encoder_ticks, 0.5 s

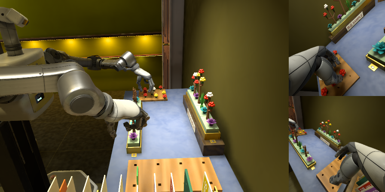R joints 118 101 -116 114 127 -40 1, 569 -386 232, -6 33 -94, 91 40 8, 69, tips 12 9 134, 26 93 136, 7 93 135, -11 43 71. L joints 33 65 -33 122 50 -72 42, 624 318 58, 0 0 -100, -98 22 0, 36, tips 14 -24 134, 25 -77 135, 6 -76 135, -11 -44 71. Torso joints 629. Base. Camera 640 -918 586, -2 91 -42, 100 0 -5
3389,3201,732,3347,3492,1596,2060,69,12,9,134,26,93,136,7,93,135,-11,43,71,2425,2784,1677,3431,2614,1229,2524,36,14,-24,134,25,-77,135,6,-76,135,-11,-44,71,629,0,0,2048

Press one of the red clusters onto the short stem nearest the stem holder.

3389,3199,731,3348,3488,1597,2064,69,11,8,134,26,93,136,7,93,135,-11,44,71,2423,2785,1678,3430,2614,1231,2522,36,14,-24,134,25,-77,135,6,-77,135,-11,-44,71,629,0,0,2048
